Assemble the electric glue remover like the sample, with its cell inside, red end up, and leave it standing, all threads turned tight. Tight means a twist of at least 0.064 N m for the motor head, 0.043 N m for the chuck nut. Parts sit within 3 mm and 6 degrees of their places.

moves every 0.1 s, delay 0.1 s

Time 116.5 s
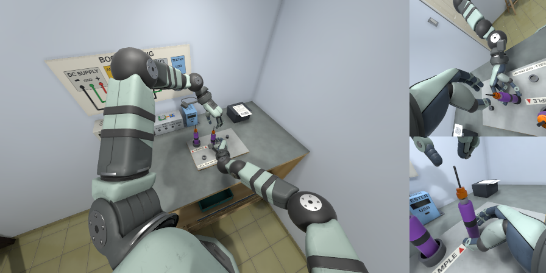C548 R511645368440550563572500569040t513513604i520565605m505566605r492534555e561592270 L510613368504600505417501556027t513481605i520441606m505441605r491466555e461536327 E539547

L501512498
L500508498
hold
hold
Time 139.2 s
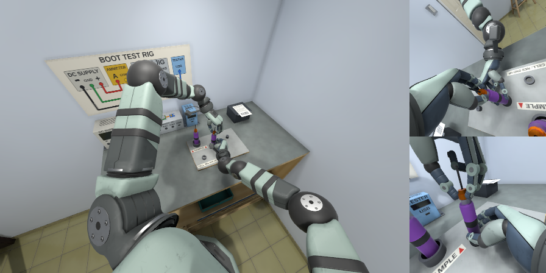C548 R511645368439549563572501569016t513525604i520552605m504554605r492537547e562593270 L511625368499600499417500556011t514473604i520448605m506449604r492466549e465542331 E539547

L499498497500451500500i500499500m500499500
R499500498 L499498497500444500500
L500499499500442500500
L500500500500443501500
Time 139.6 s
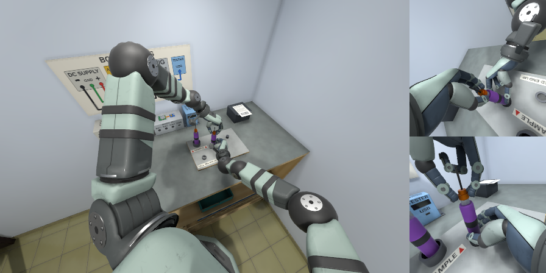C548 R511645369439549563572500569016t512525604i520552605m504554605r492537547e562593271 L511625368500600499400500491014t513474604i520448605m506448604r492466550e463532324 E539547

R500501498 L500500500500443501500
R500501498 L500499499501443500500
L501499499501444500500
L501498500501445500500
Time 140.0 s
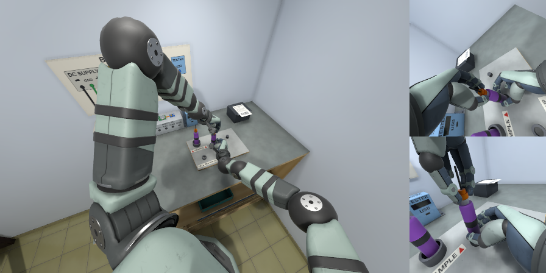C548 R511645369439549563572500569016t512525604i520552605m504554605r492537547e562593270 L510625368500600499440499420014t513474604i520447605m506448604r492466550e470522313 E539547

L501499500501447500500
L501499500500448500500
L501499499500462500500
L501499499501481500500
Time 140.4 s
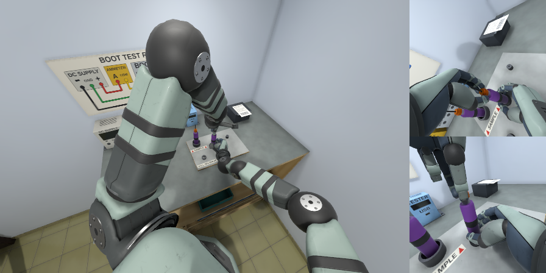C548 R511645369439549563572501569016t512525604i520553605m504554605r492537547e561593271 L510625369500600499510500401014t513474604i520447605m506448604r492466550e490522304 E539547

hold
hold
hold
L500500499499500500500t500499500i500499501m500498501r500500502
L500500500499498500500t499500500i500503500m500502501r500500506
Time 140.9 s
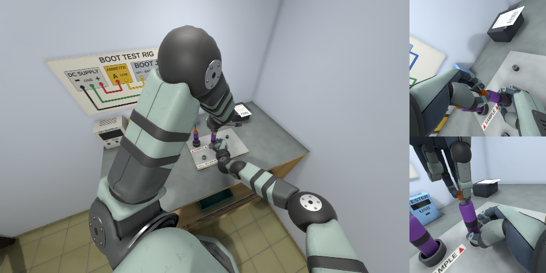C548 R511645369439549563572500569016t512525604i520552605m504554605r492537547e561593271 L510625368500600500519500402014t513474604i520447605m506448604r492466550e494523302 E539547

L500501500499499500500t500497500i499500500m500500501r500500505
L501501499499519501500t500493498i499502499m500502499r500499502
L500500499499542501500t501488497i499503499m499503498r500500498
L499499499500554500500t501488496i500504499m499504498
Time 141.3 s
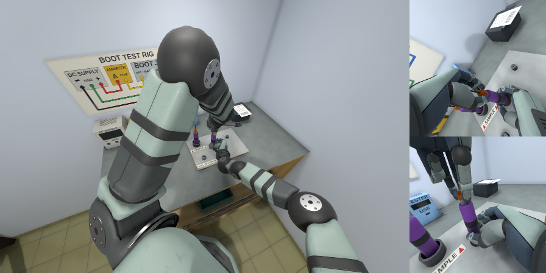C548 R510645369439549563572501569016t512525604i520552605m504554605r492537547e561593271 L510626369499600498510498401013t513473604i519448605m506448605r492466555e492523303 E539547

L499499499500557499500i500505499m500505498r500500498
L500499500501558499500t500490497r500500498
L500498500501558499500r500500498
L501498500500557499500t499490497r500500498
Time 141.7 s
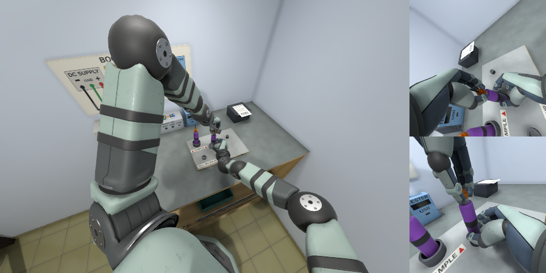C548 R511645369440549563572500569016t512525604i520553605m504554605r492537547e562593271 L511626368498600498435498424009t514471604i520450605m505448604r492466552e472522313 E539547

L501499499500557500500r500500498
L500499499500557500500r500500498
L500499499500558499500t499492498i499503499m500504499
L500499499500558499500t500497500i500501500m500501500r500500501
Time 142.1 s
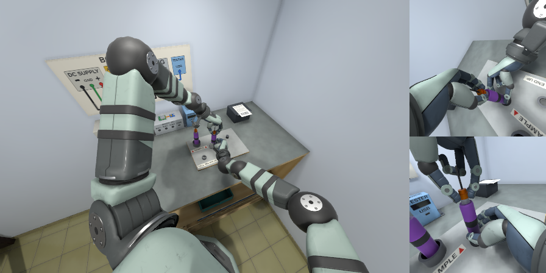C548 R511645369439549563572500569016t513525604i520553605m504554605r492537547e562593271 L511626368498600500400498496009t514471604i520450605m506448605r492466550e464531323 E539547

L499499499500551500500t500501500i500499500m500500499
L499499499500511500500m500499500
L500499498500469500500i500499500
L500498497500448500500t500501500i500499500m500498500
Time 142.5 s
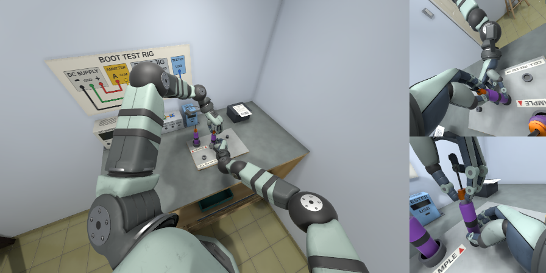C548 R511645368439549563572501569016t513525604i520552605m504554605r492537547e562592270 L511626368499600500414499551012t514473604i520448605m506448604r492466550e465542330 E539547

L500498498500444500500i500499500m500499500e494468476
Ri497483493m501486494 L500499499500444501500
L500500500500443501500t500500499m500501500
L500499500501443500500
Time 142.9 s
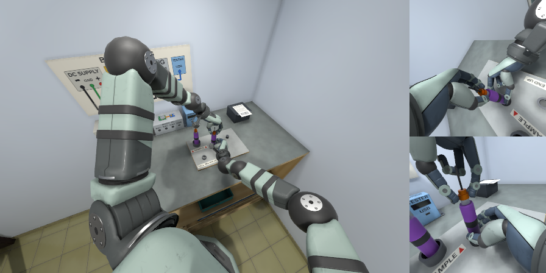C548 R511645369439549563572500569016t512525604i520552605m504554605r492537547e562593270 L511626368498600499403498474015t514474605i520447605m506446605r492466551e464528320 E539547

Rt502528488m499487495 L501498499501444500500
R500501498 L501499499501444500500t500499500
L501499500501443500500t499502501i500501500m500501501r500500505
L501499500500443500500
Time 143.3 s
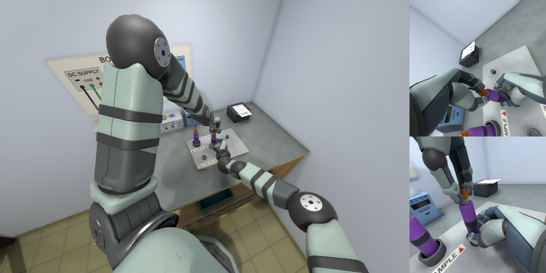C548 R511645369439549563572501569016t513525604i521552605m505554605r492537547e562593271 L510626368499600499463498407015t513474604i520447605m506447605r492466551e482521307 E539547

L502499500500450500500t500497500i499502500m499501500r500500503
L502499500501489500500t501490498i499505499m499504498r500499499
R499501499 L500500499500531500500t501486496i499507498m499506497r500500497
L497500499500552500500
